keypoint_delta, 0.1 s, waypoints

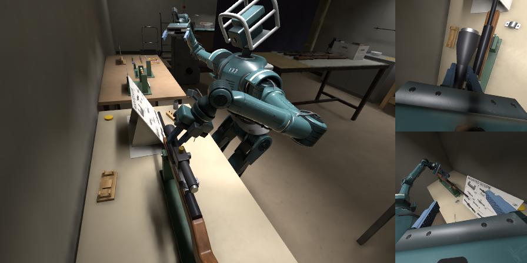R -114 158 1125, -16 36 -92, -98 8 21, 110. L -47 363 488, -57 82 6, 80 53 28, 25. Base. Camera 629, 4 55 83, 100 -7 0

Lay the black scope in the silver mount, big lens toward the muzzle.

R500500500 L510527497481488495520514509 B500500500
